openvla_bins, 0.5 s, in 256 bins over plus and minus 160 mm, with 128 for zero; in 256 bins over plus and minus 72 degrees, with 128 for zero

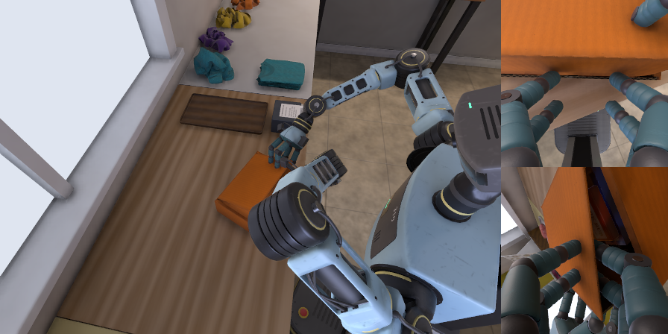R 85 -9 892, -54 83 10, 65 35 68, 0, tips 19 -9 127, 19 6 130, -19 7 128, -19 -11 128. L 118 76 854, -33 34 88, 56 -68 47, 50, tips 18 33 131, 19 -33 132, -19 -33 131, -19 33 131. Base. Camera 846, -1 -57 -82

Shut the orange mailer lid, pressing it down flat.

128 128 128 128 128 128 0 128 127 129 128 128 127 128 128 127 127 127 130 103 105 99 116 143 118 115 128 128 128 128 128 128 128 128 128 128 128 128 128 128 128
